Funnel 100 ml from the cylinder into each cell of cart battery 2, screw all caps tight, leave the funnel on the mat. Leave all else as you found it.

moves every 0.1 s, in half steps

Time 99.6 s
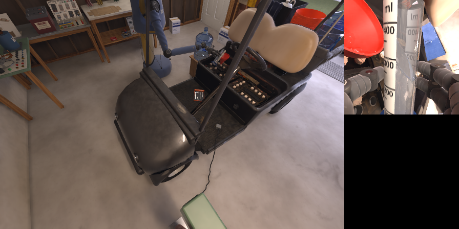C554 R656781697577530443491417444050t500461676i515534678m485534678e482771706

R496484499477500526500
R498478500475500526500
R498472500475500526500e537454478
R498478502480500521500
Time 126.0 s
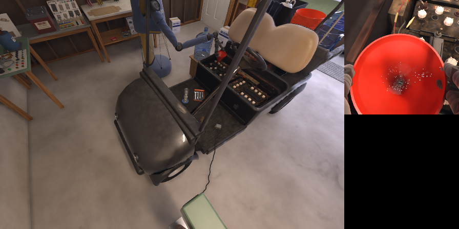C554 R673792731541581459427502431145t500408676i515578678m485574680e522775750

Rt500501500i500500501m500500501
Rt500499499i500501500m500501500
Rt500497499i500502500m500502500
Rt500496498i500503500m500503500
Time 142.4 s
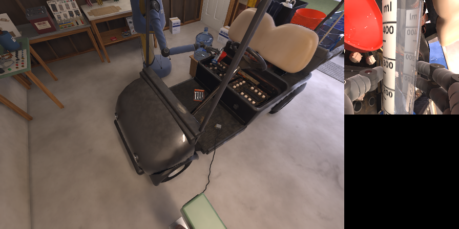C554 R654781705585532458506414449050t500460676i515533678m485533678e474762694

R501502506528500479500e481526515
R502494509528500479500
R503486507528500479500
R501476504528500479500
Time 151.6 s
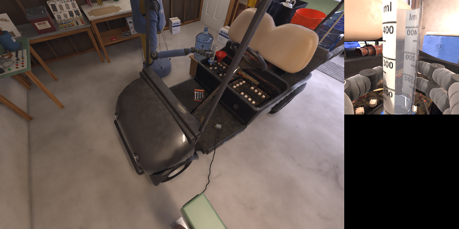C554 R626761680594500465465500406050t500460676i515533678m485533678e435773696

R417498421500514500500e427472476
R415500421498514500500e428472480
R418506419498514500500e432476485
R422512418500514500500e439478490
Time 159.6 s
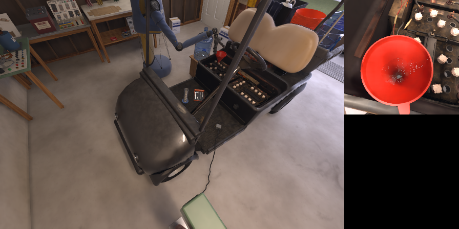C554 R668782735539582458427500431152t500391666i515607668m485607668e522772746

R505510495t500511507i500492506m500492506
R512522490t500515509i500488508m500488508
R517534485t500514509i500488508m500488508
R518538481t500511505i500487506m500488506
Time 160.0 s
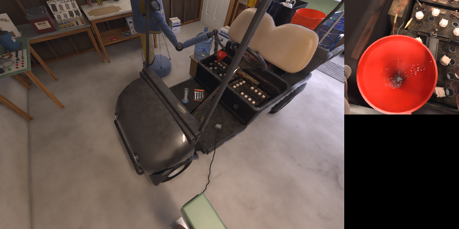C554 R670787733539582458427500431152t500404674i515597674m485597674e523773748

R515532485t500509503i500488504m500488504
R510522490t500503500i500489502m500489502
R505510495t500492497i500488501m500488501
Rt500490496i500488500m500488500
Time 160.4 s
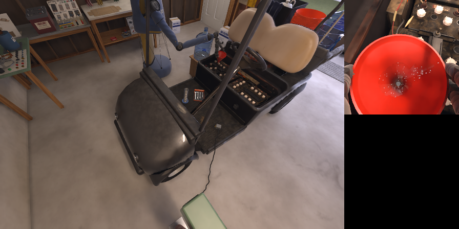C554 R673793730539582458427500432151t500409676i515583678m485583678e523774750

Rt500499500i500499500m500499500
Rt500511505i500496501m500496501
Rt500518506i500493501m500493501
Rt500516505i500489502m500490502
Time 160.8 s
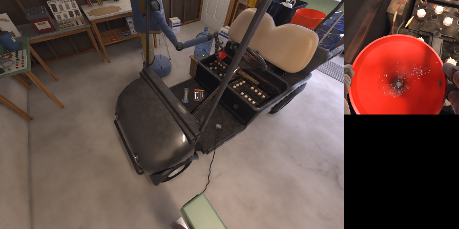C554 R673793730540582458427500431147t500408676i515578678m485578678e523774750

Rm500490502
Ri500489502
hold
hold
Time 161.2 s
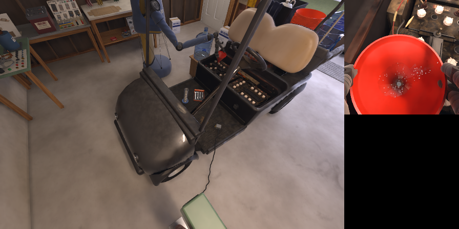C554 R673793730540582458427500431143t500411677i515578678m485577679e523774751

R500494500
R500492500
R498490502
R498488502
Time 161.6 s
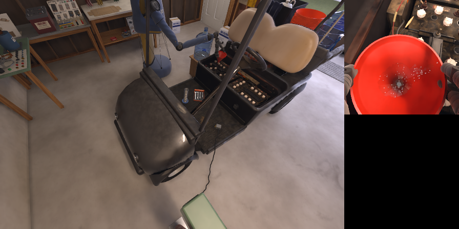C554 R673792730540582458427500431143t500412677i515577678m485577679e523774750

R498484502
R500478502
R500464502
R498446502
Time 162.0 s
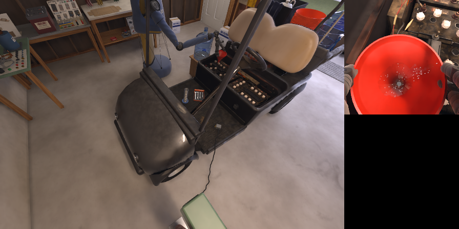C554 R673788730540582458427500431143t500412677i515577678m485577679e524772749

R500430500t500510503i500489502m500490502
R503426493
R515446472
R529472453
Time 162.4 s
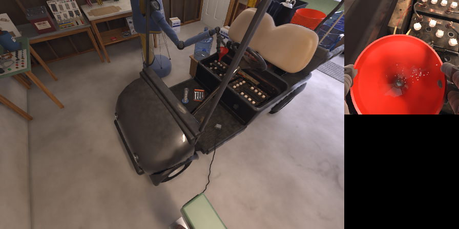C554 R675774727540582458427500431143t500411677i515577678m485576679e529767747

R538486440e527474507
R539494434
R540494430
R541496433
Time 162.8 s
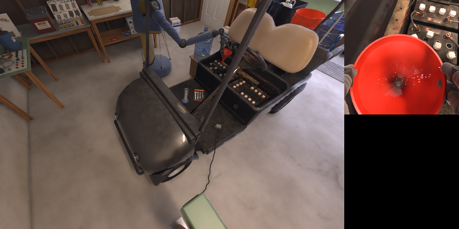C554 R684774712539582458427500432143t500411677i515577678m485576679e535760748

R541494433
R539496432
R536502438
R530512449
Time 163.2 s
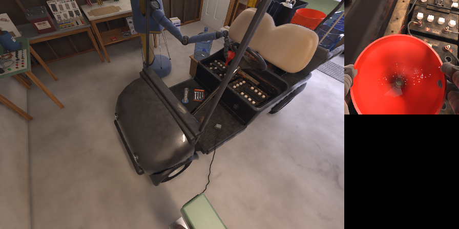C554 R693774696539582459427500431143t500411677i515577678m485576679e543749748

R518526471
R504536491
R498524500
hold
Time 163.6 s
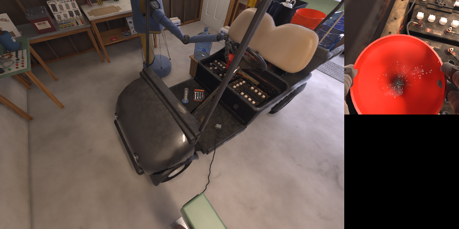C554 R695781692539582458427500431143t500411677i515577678m485576679e544748749

hold
R499496506t500509503
hold
R499500506
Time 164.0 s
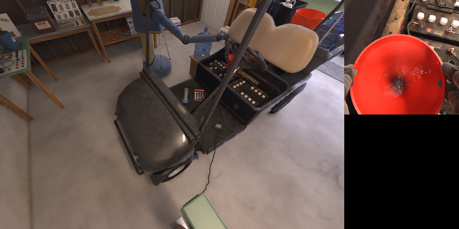C554 R696781693540582458427500431143t500411677i515577678m485576679e544748749

R499504504
R500510502e502496498
R498510502
hold
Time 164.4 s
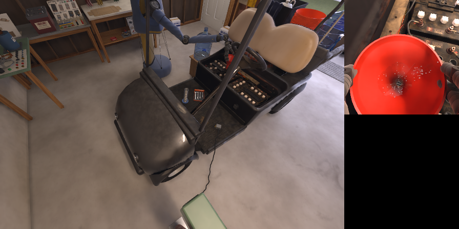C554 R696784693539582458427500432143t500411677i515577678m485576679e544749748

hold
hold
hold
R498510502
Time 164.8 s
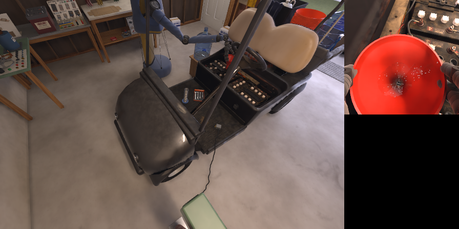C554 R696784693540582458427500431143t500411677i515577678m485576679e544749749

R498522502
R497526506496500499500
R496520509
R499514508496500499500
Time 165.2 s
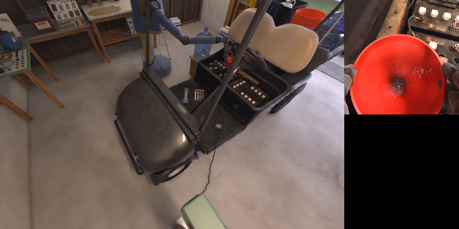C554 R695790694540581457427499431143t500411677i515577678m485576679e543751749

R500508502
hold
hold
hold
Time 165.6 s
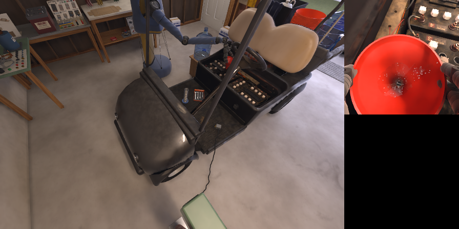C554 R695792694540581456427498431143t500411677i515577678m485576679e542752750

Rt500504502i500494501m500495501
Rt500499500i500500501m500500501
Rt500499500i500502500m500502500
Rt500499500i500503500m500503500
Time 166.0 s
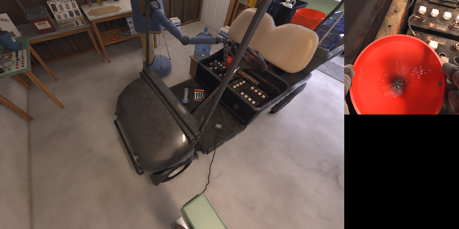C554 R695792694540581456427498431147t500408676i515579679m485578679e542752750

Rt500498500i500503500m500503500
Rt500495499i500506501m500506501
Rt500486492i500520494m500519494
Rt500482488i500525489m500525489
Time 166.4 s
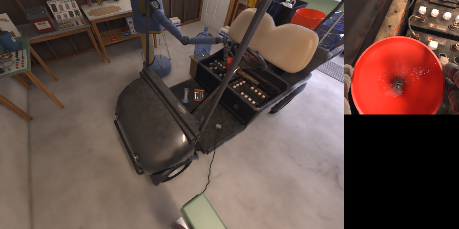C554 R695791694540581456427499431152t500402674i515587678m485586678e542752750

Rt500488491m500520489
Rt500496496
hold
Ri500501499
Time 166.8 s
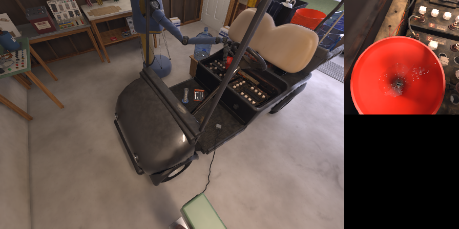C554 R695791694540581456427498431152t500391666i515607668m485606668e542752750

hold
hold
R495490505
R490478512
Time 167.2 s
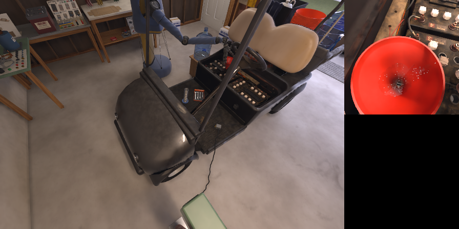C554 R695791694540581456427499431152t500392666i515607668m485606668e542752750

R484466517
R480458521
R480460521
R485466515
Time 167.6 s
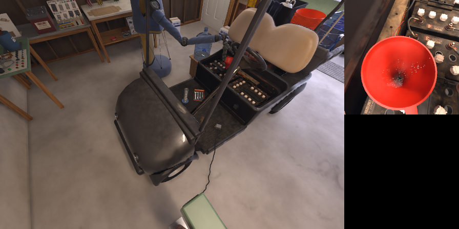C554 R691783698540580456427499431152t500392666i515607668m485606668e539755748

R490476508
hold
hold
R500496502
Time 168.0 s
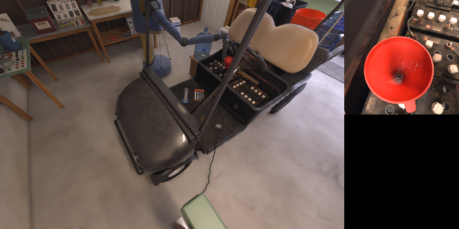C554 R690781699540581456427499431152t500392666i515607668m485606668e539755748

hold
R489494496t500507505i500491506m500493505
R472492487498500498500t500511508i500487509m500489508
R452490473497500495500t500511507i500488508m500489507
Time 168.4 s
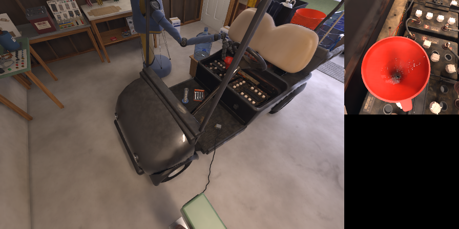C554 R688780698540580456427499431152t500397670i515601672m485602671e536758746

R434486461495500493500t500511507i500488506m500489507
R420486450493500493500t500510504i500487503m500488504e425550453
R409484444491500492500t500508503i500488502m500489503
R402482439491500492500t500507501i500488501m500489501
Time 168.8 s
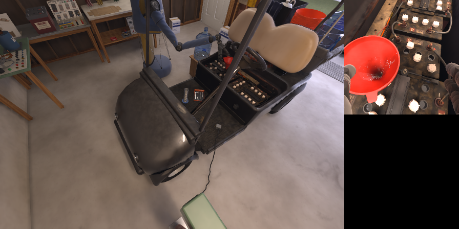C554 R671778687545575452427500431152t500410676i515585678m485587678e519769736

R400484438491500492500t500504500i500488500m500488500
R400484438491500492500t500505500i500489500m500489500
R400484438491500492500t500510500i500489500m500489500
R400484438491500492500t500511500i500490500m500489500
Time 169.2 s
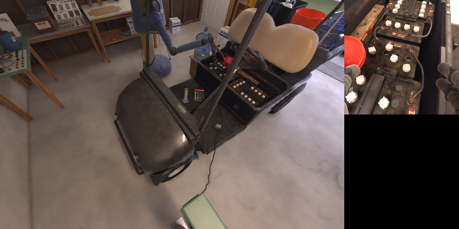C554 R648774673550569448428500431132t500417677i515571678m485573678e499781730

R400484438491500492500t500510500i500496500m500495500e411542485
R400486438489500492500t500508500i500496500m500496500
R400490438490500490500t500508500m500497500
R403500441492502490500t500501500m500498500
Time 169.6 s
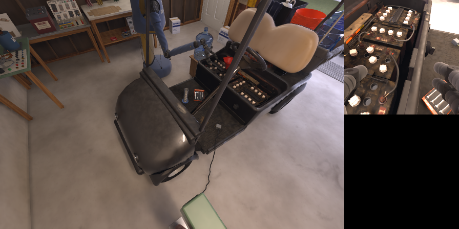C554 R626771659555562444428500430114t500430677i515565678m485566678e479790729

R405510443489502492500t500508501i500490500m500490500
R403518443487504491500t500503500i500499500m500499500e407530507
R403526443488506490500t500505500i500497500m500497500e400526503
R405534443488508490500t500500499i500505500m500503500e399524505
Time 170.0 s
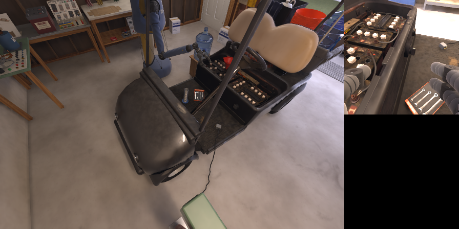C554 R605775646558553438427500432104t500435677i515561678m485562678e459798733

R406542446488506490500e400522510
R406544446488506490500
R406544446488508490500
R406546446486508489500e407510517
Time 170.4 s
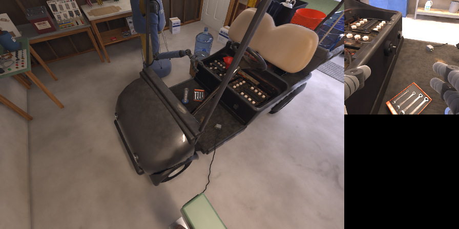C554 R584785633558543431424500435107t500434677i515564678m485563678e438803736

R406548448486506489500e409506517
R408552448488506490500e419506521
R412558451488506490500e428506525
R417562456486506489500e438506529
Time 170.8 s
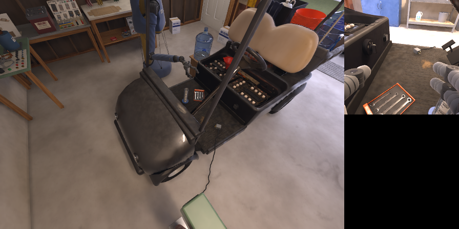C554 R564797621558532425421500438107t500434677i515564678m485563678e419804741

R420568460484508489500e447506531
R424576463484508489500e459506533
R429584468484508489500e471508533
R432588471484508489500e484510532
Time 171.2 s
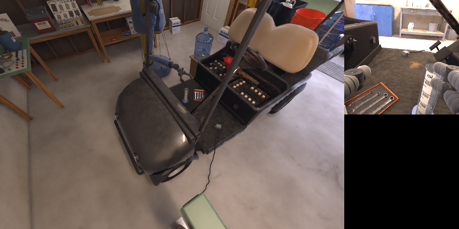C554 R547814612557518420418500443107t500434677i515564678m485563678e409805748

R432590471484508489500e495510528
R436586474485508491500e504508521
R444576475487506491500e512508514
R455560479489506492500e517506509
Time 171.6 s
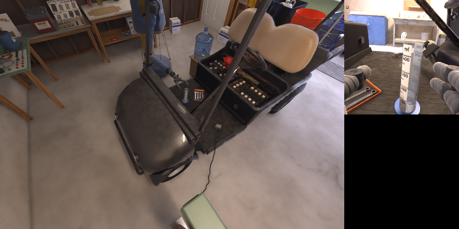C554 R532834605554505416416500446107t500434677i515564678m485563678e408807753

R468542488491504494500
R481524494494504497500
R492508499
hold
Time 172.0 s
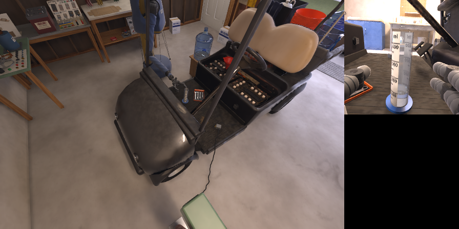C554 R528840603552500414414500448107t500434677i515564678m485564678e410808754

hold
hold
R509506487t500510500i500492500m500492500
R517516473t500514500i500489500m500488500
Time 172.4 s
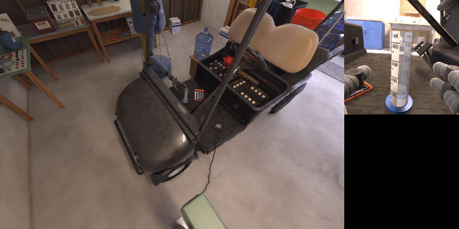C554 R528841602551500414414500449104t500436677i515563678m485562678e412808753

R528524459i500489500m500488500
R534528447i500489500m500488500
R538520440i500488500m500488500
R536512442t500503500i500488500m500488500
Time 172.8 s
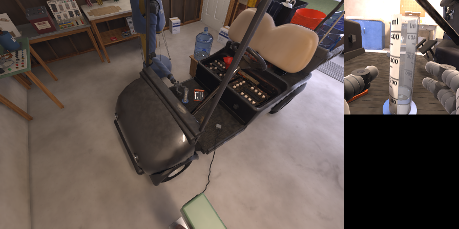C554 R536848591551499414414500449078t500448677i515549678m485547678e425806743

R529504453t500508500i500488500m500488500
R520500467t500511500i500488500m500488500
R510496481t500512500i500488500m500489500
Rt500512500i500494500m500501500
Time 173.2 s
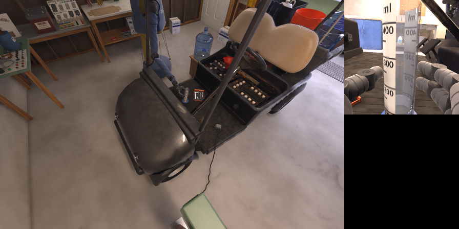C554 R540849582551499414414500449054t500458677i515535678m485535678e434803737

Rt500501500i500499500m500499500
Rt500509498i500492498m500490498
Rt500518495i500482495m500479495
Rt500527492i500477493m500475493
